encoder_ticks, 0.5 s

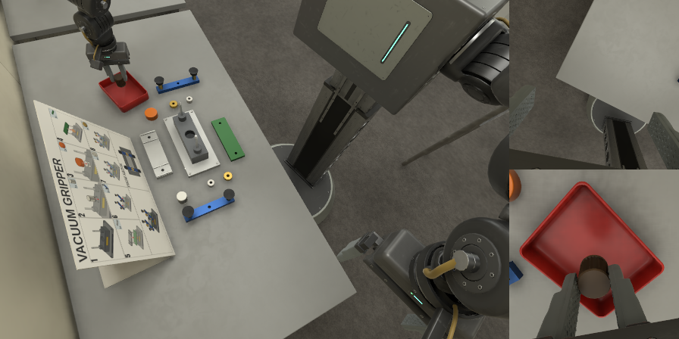R joints 90 55 -124 72 -57 10 -129, 514 -547 84, 0 0 -100, 86 -51 0, 29. L joints 138 33 -133 95 -74 37 141, 532 342 434, 0 0 -100, 0 -100 0, 110. Torso joints 842. Base. Camera 714 206 840, -38 -25 -89, -73 67 12
3069,2670,634,2870,1401,2159,584,29,3613,2426,531,3124,1203,2469,3657,110,842,0,0,2048

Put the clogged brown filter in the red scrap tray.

2996,2641,637,2812,1459,2165,577,23,3614,2427,532,3125,1203,2469,3657,110,842,0,0,2048
